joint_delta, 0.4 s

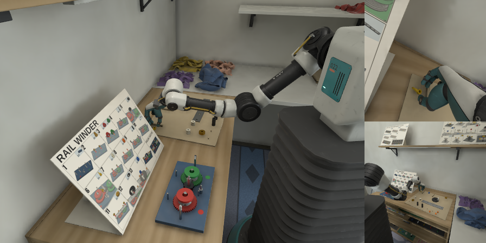R joints 37 7 67 -15 -71 35, 625 -346 43, 0 0 -100, 81 -59 0, 27, tips 15 26 124, 24 68 125, 6 67 126, -10 40 66, -21 39 60. Torso joints 345. Base. Camera 575 579 642, -8 -84 -54, -100 9 0

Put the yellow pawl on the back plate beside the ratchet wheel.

R496500474497530508483t500508500i500490500m500491499r500500500l500500500 B500500500
